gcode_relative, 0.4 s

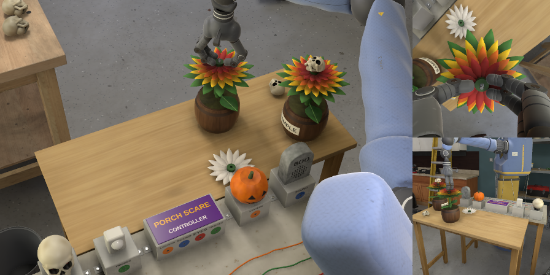R 739 -800 263, 1 1 -100, 97 23 2, 21, tips 0 -24 159, 15 18 160, -15 21 161. Base. Camera 99 415 1499, 32 -57 -76, -86 -51 2

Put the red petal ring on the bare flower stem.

G91 G1 X0.0 Y0.0 Z0.0 A0.0 B0.0 C0.0 S27.1
M100 (thumb) 0.0 1.2 0.0
M100 (index) 0.0 3.2 -0.1
M100 (middle) 0.0 1.4 -0.2
